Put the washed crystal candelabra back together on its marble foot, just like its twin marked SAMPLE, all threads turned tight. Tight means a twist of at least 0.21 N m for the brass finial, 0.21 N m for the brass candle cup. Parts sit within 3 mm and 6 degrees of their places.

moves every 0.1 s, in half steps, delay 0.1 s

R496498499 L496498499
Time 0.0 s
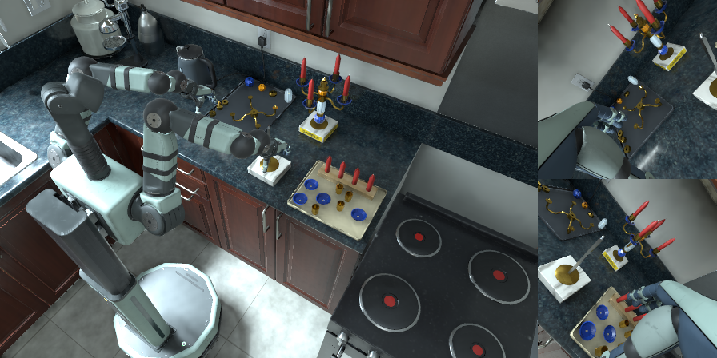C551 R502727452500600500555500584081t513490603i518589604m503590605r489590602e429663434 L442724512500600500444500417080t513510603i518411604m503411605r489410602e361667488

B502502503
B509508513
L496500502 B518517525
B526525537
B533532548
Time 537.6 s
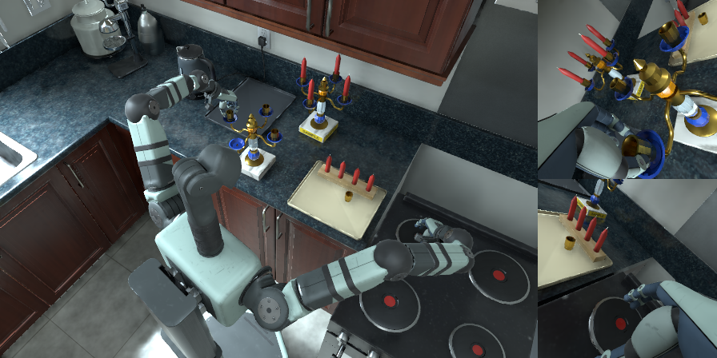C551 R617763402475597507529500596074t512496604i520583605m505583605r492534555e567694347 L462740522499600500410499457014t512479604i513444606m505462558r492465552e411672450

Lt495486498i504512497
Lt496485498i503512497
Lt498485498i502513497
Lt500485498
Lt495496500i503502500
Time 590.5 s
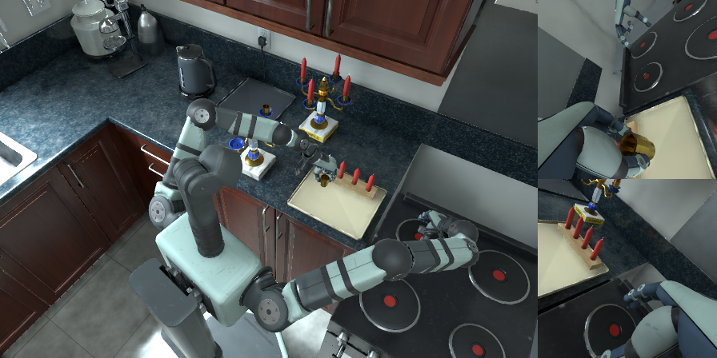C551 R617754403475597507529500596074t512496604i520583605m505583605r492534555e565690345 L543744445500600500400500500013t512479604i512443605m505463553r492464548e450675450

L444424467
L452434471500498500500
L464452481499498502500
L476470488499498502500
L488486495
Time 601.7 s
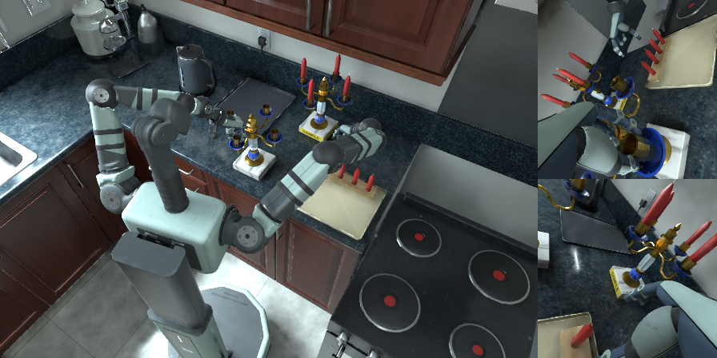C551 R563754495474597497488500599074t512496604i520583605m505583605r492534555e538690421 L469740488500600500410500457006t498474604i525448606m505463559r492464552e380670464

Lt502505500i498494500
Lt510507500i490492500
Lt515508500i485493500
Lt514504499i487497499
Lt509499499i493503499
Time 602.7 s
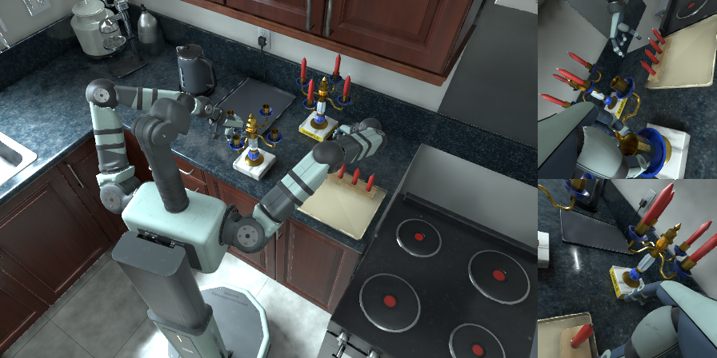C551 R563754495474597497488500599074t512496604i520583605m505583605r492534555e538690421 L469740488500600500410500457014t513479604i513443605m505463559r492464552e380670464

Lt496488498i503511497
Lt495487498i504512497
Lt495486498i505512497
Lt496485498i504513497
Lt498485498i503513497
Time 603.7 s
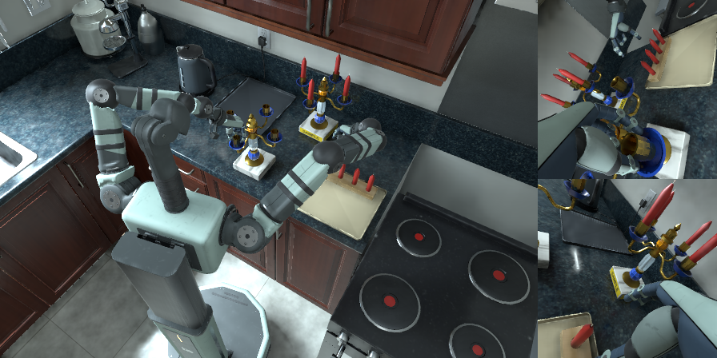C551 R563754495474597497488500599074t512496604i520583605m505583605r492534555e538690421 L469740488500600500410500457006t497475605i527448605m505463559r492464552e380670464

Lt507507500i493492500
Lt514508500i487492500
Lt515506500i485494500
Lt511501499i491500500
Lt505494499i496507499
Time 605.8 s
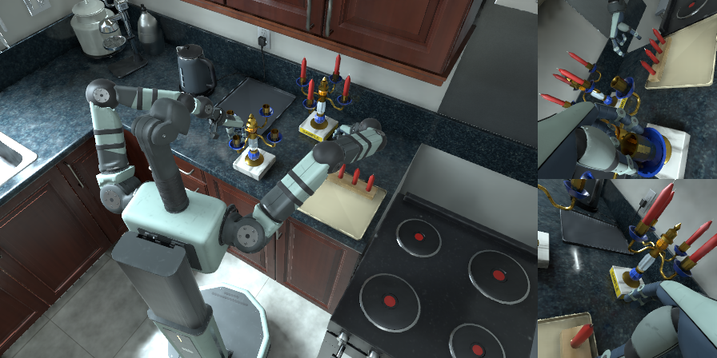C551 R563754495474597497488500599074t512496604i520583605m505583605r492534555e538690421 L469740488500600500410500457008t495475604i528447605m505463559r492464552e380670464

Lt516507500i485494500
Lt513504499i488498499
Lt508497499i495504499
Lt503491498i499510498
Lt501488498i501512498
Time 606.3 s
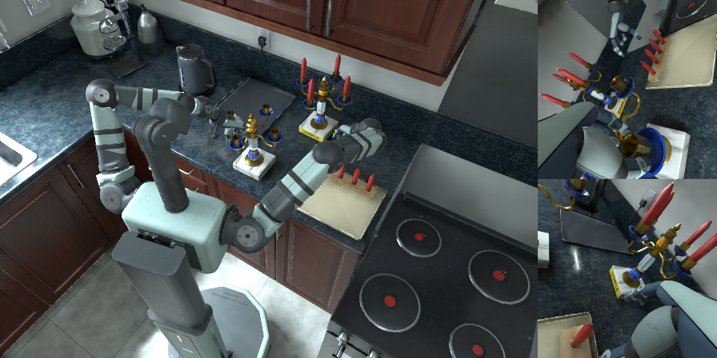C551 R563754495474597497488500599074t512496604i520583605m505583605r492534555e538690421 L469740488500600500410500457017t513481604i513440605m505463559r492464552e380670464

Lt498489498i502511498
Lt497490498
Lt497489498i503511498
Lt496489498i504511498
Lt496488498i505512497
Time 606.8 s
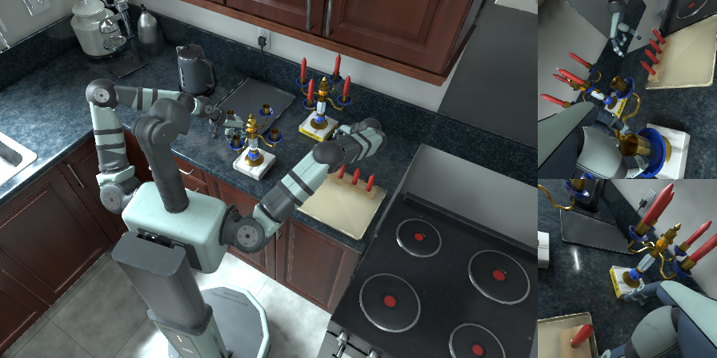C551 R563754495474597497488500599074t512496604i520583605m505583605r492534555e538690421 L469740488500600500410500457013t511479604i514443605m505463559r492464552e380670464

Lt496486498i504512497
Lt497486498i503513497
Lt498485498i501513497
hold
Lt496497500i503502500
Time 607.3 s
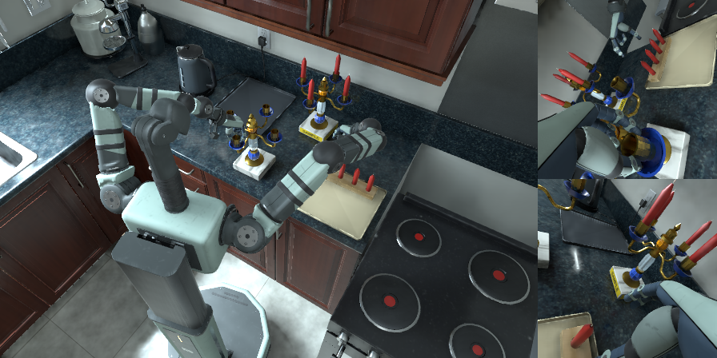C551 R563754495474597497488500599074t512496604i520583605m505583605r492534555e538690421 L469740488500600500410500457007t500475604i524448605m505463559r492464552e380670464

Lt495500500i504499500
Lt496501500i504498500
Lt501504500i499495500
Lt509507500i492492500
Lt515508500i486492500
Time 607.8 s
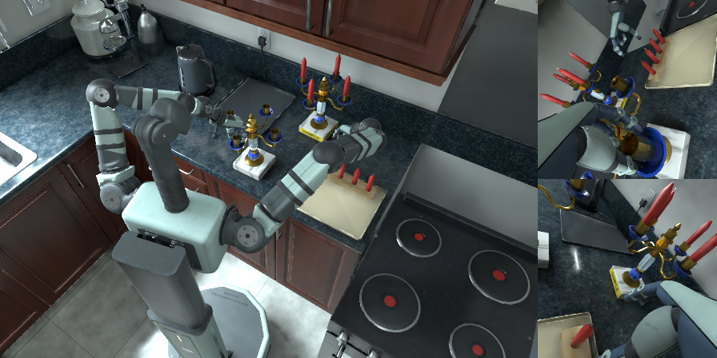C551 R563754495474597497488500599074t512496604i520583605m505583605r492534555e538690421 L469740488500600500410500457010t497476605i527445606m505463559r492464552e380670464

Lt515506500i486495500
Lt510500499i492501499
Lt505493499i498508499
Lt501488498i501513498
Lt498489498i502512498
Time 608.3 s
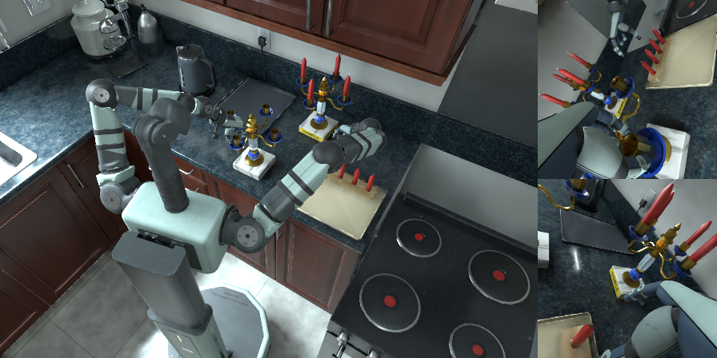C551 R563754495474597497488500599074t512496604i520583605m505583605r492534555e538690421 L469740488500600500410500457015t513480604i513442605m505463559r492464552e380670464

hold
Lt497489497i502511497
Lt496489497i503511497
Lt495488498i504512497
Lt495487498i505512497
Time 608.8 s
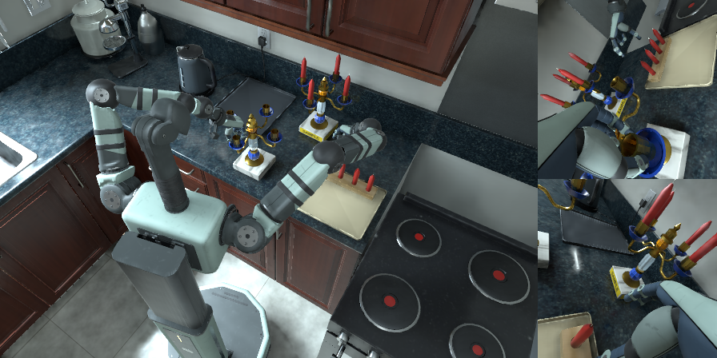C551 R563754495474597497488500599074t512496604i520583605m505583605r492534555e538690421 L469740488500600500410500457013t510479604i515443605m505463559r492464552e380670464

Lt496485498i504513497
Lt497485498i502513497
Lt499485498i500513497
Lt496496500i503503500
Lt495499500i504500500
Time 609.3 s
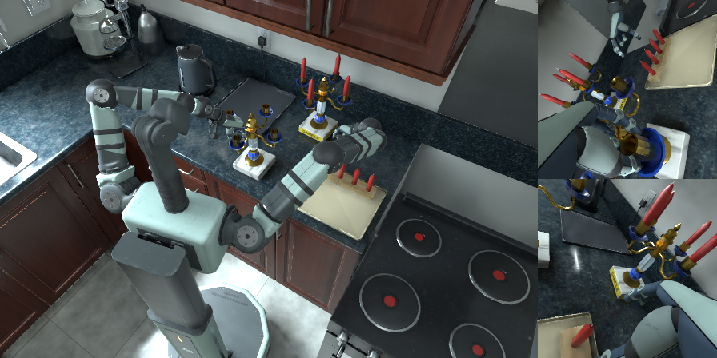C551 R563754495474597497488500599074t512496604i520583605m505583605r492534555e538690421 L469740488500600500410500457006t500474605i525448605m505463559r492464552e380670464

Lt495501500i504498500
Lt498502500i501497500
Lt506506500i495494500
Lt513508500i488492500
Lt516507499i485494499
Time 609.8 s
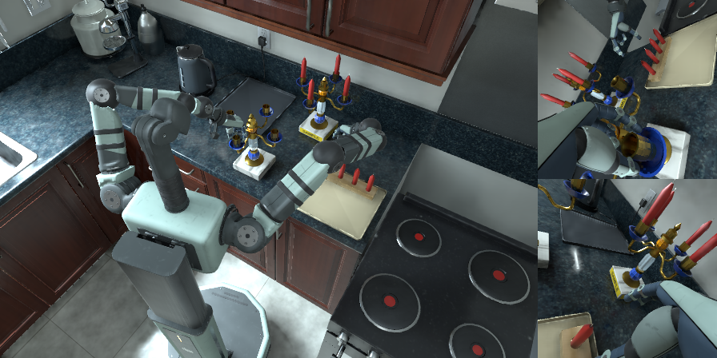C551 R563754495474597497488500599074t512496604i520583605m505583605r492534555e538690421 L469740488500600500410500457012t499478605i525443606m505463559r492464552e380670464

Lt512503499i489498500
Lt506496499i495505499
Lt502489499i500511499
Lt501487498i502513498
Lt498489498
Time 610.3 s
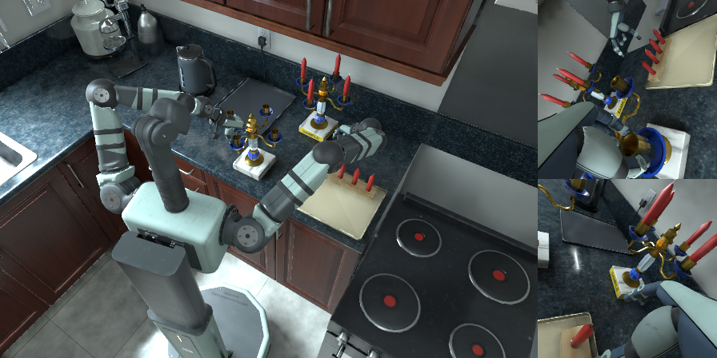C551 R563754495474597497488500599074t512496604i520583605m505583605r492534555e538690421 L469740488500600500410500457014t513479604i512442605m505463559r492464552e380670464

Li502511497
Lt497489498i503511497
Lt496488498i504511497
Lt495487498i505512497
Lt496486498i505512497
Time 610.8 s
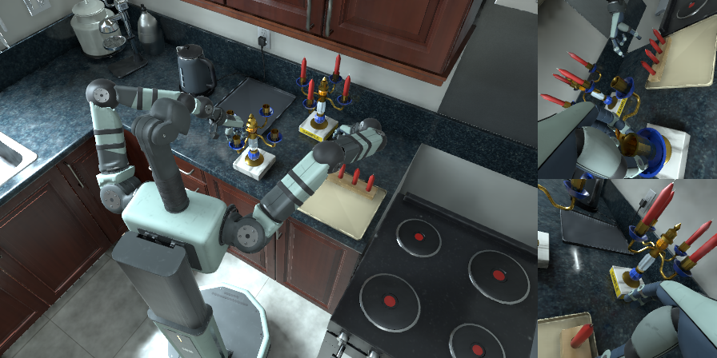C551 R563754495474597497488500599074t512496604i520583605m505583605r492534555e538690421 L469740488500600500410500457013t509479605i516444605m505463559r492464552e380670464

Lt497485498i503513497
L497500499t499485498i501513497
Li499513497
Lt496498500i503501500
Lt495501500i504498500
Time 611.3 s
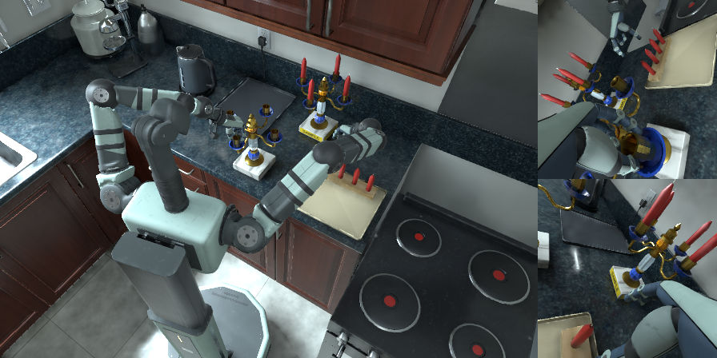C551 R563754495474597497488500599074t512496604i520583605m505583605r492534555e538690421 L469740488500600500410500457005t499474604i526449605m505463559r492464552e380670464

Lt497502500i503497500
Lt503505500i498494500
Lt510507500i490492500
Lt515508500i485493500
Lt514504499i487497500
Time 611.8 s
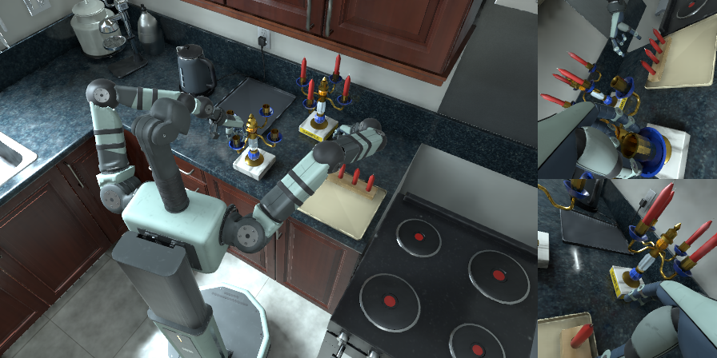C551 R563754495474597497488500599074t512496604i520583605m505583605r492534555e538690421 L469740488500600500410500457017t505481605i519440606m505463559r492464552e380670464

Lt509499499i493502499
Lt504492499i499509499
Lt501488498i501512498
Lt498489498i502512498
hold
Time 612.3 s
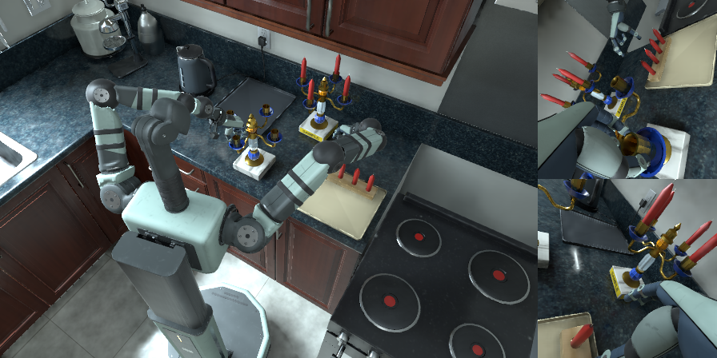C551 R563754495474597497488500599074t512496604i520583605m505583605r492534555e538690421 L469740488500600500410500457013t513479604i512443605m505463559r492464552e380670464

Lt497490498
Lt496489498i503511497
Lt496488498i505512497
Lt495487498i505512497
Lt496486498i504513497
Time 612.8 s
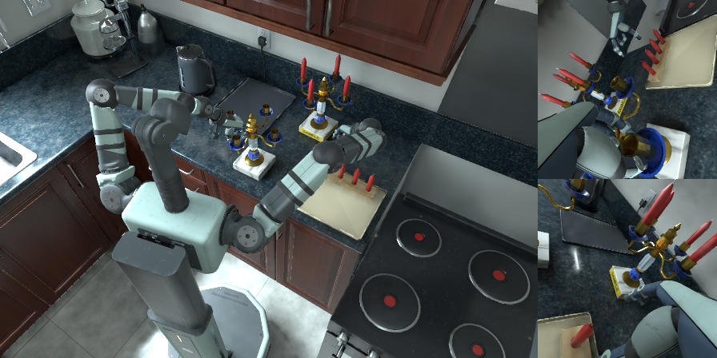C551 R563754495474597497488500599074t512496604i520583605m505583605r492534555e538690421 L469740488500600500410500457012t507478605i518444606m505463559r492464552e380670464

Lt498485498i502513497
Li501513497
Lt496496500i503503500
Lt495500500i504500500
Lt495501500i503498500
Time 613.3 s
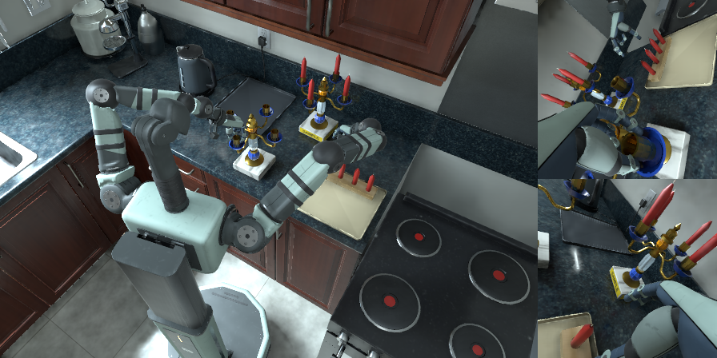C551 R563754495474597497488500599074t512496604i520583605m505583605r492534555e538690421 L469740488500600500410500457006t498474605i526448606m505463559r492464552e380670464

Lt500503500i500496500
Lt507507500i493492500
Lt514508500i487492500
Lt516507500i486494500
Lt511501499i491500499
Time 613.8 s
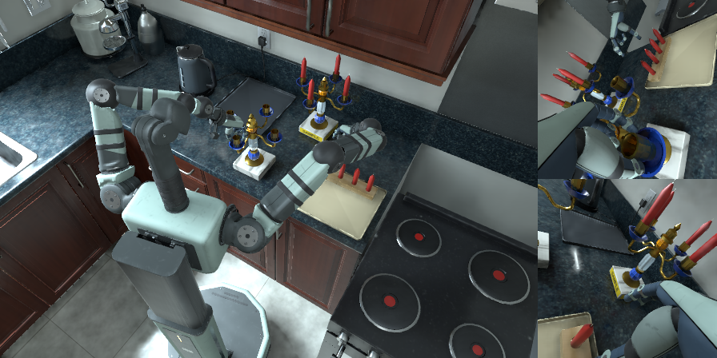C551 R563754495474597497488500599074t512496604i520583605m505583605r492534555e538690421 L469740488500600500410500457017t506481605i518439606m505463559r492464552e380670464

Lt505494499i496507499
Lt501489498i500512498
Lt501488498i502512498
Lt498489498
Lt497490498
Lt496489497i503511497
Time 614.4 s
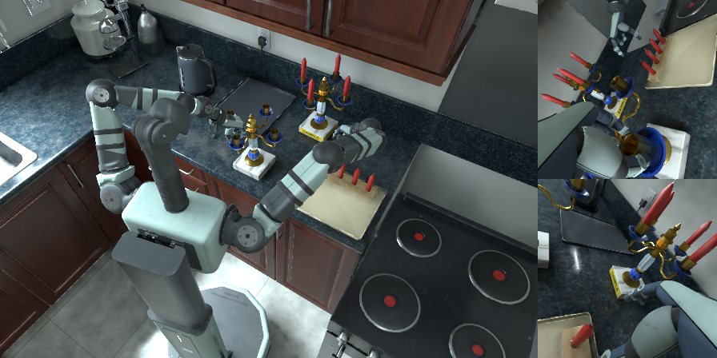C551 R563754495474597497488500599074t512496604i520583605m505583605r492534555e538690421 L469740488500600500410500457013t513479604i513442605m505463559r492464552e380670464

Lt495488498i504512497
Lt496487498i505513497
Lt496486498i504513497
Lt498485498i503513497
Lt499485498i501513497
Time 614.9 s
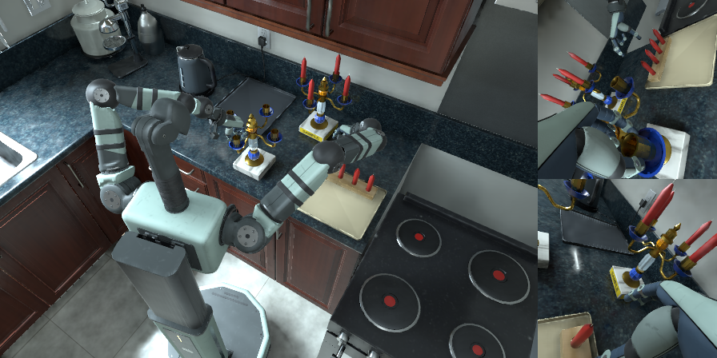C551 R563754495474597497488500599074t512496604i520583605m505583605r492534555e538690421 L469740488500600500410500457011t504477605i520445605m505463559r492464552e380670464

hold
Lt496499500i504501500
Lt495502500i504498500
L497500499t498503500i503497500
Lt504506500i497494500
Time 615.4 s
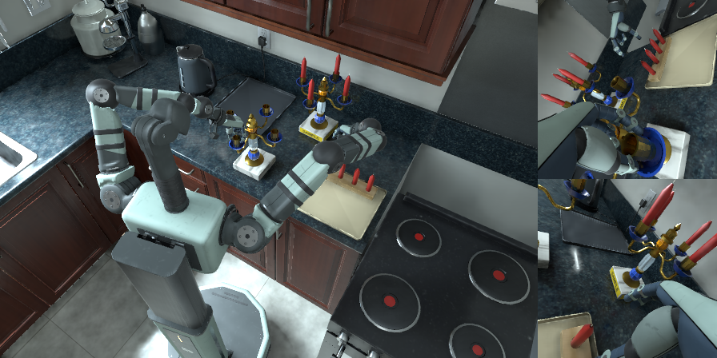C551 R563754495474597497488500599074t512496604i520583605m505583605r492534555e538690421 L469740488500600500410500457006t496474604i527448605m505463559r492464552e380670464

Lt511508500i489492500
Lt516507500i485493500
Lt513503500i488497500
Lt507497499i494504499
Lt503490498i499510498
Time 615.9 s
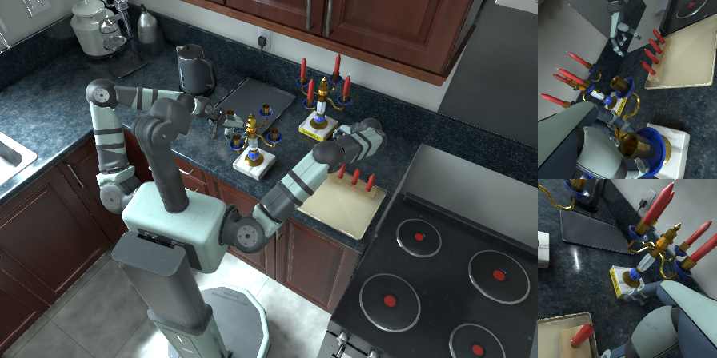C551 R563754495474597497488500599074t512496604i520583605m505583605r492534555e538690421 L469740488500600500410500457019t511482605i514438606m505463559r492464552e380670464

Lt501487498i501513498
Lt498489498
Li502511498
Lt496489497i503511497
Lt496488498i504512497
Lt495487498i505512497
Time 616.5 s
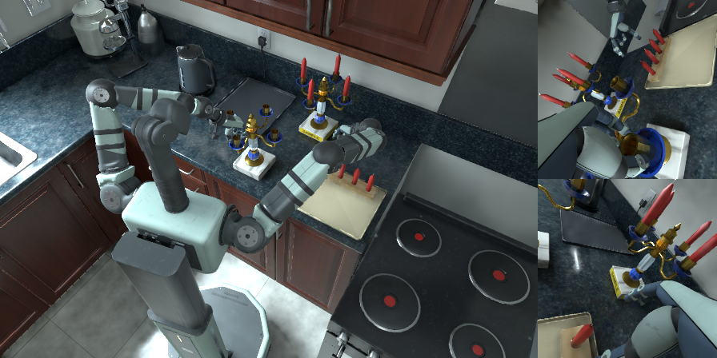C551 R563754495474597497488500599074t512496604i520583605m505583605r492534555e538690421 L469740488500600500410500457013t511479604i513442606m505463559r492464552e380670464

Lt496486498i505513497
Lt497485498i504513497
Lt498485498i501513497
Li499513497
Lt496497500i503502500
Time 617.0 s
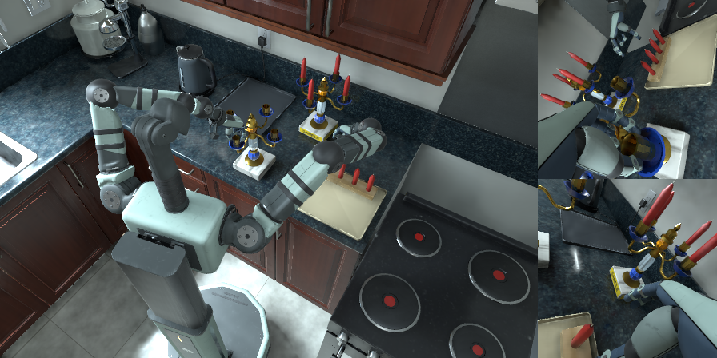C551 R563754495474597497488500599074t512496604i520583605m505583605r492534555e538690421 L469740488500600500410500457008t502475605i524447605m505463559r492464552e380670464

Lt495500500i505499500
Lt496501499
Lt501504499i499495499
Lt508508500i492492500
Lt514508500i485492500
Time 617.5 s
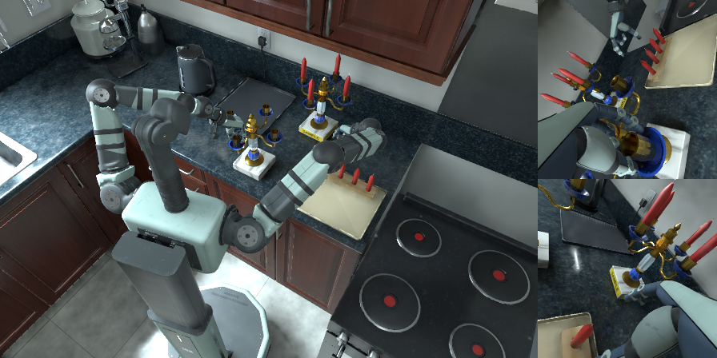C551 R563754495474597497488500599074t512496604i520583605m505583605r492534555e538690421 L469740488500600500410500457008t496475604i528446605m505463559r492464552e380670464

Lt515506500i486495500
Lt510500499i492501499
Lt505493499i498508499
Lt501488498i501512498
Lt498489498i501512498
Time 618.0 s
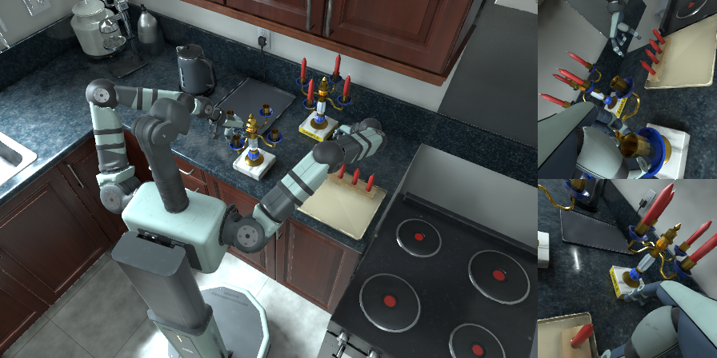C551 R563754495474597497488500599074t512496604i520583605m505583605r492534555e538690421 L469740488500600500410500457016t513480604i513441605m505463559r492464552e380670464

hold
Lt497490498i502511498
Lt496489498i504511497
Lt495488498i505512497
Lt495487498i505512497
Lt496486498i504513497
